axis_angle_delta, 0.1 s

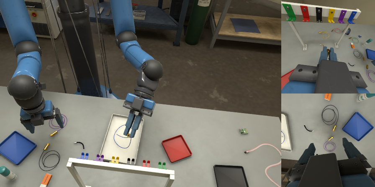R 565 -140 131, 0 0 -100, 0 -100 0, 94. L 709 149 221, 69 -50 -52, -58 -81 0, 10. Base. Camera 1026 79 815, -61 19 -77, 24 97 5

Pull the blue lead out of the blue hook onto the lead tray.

right position: -0.1 0.0 0.0
left position: -2.0 3.0 -2.8; rotation: 0.58 0.81 0.00 9.6; gripper: 0.0
base: 0.0 0.0 0.0
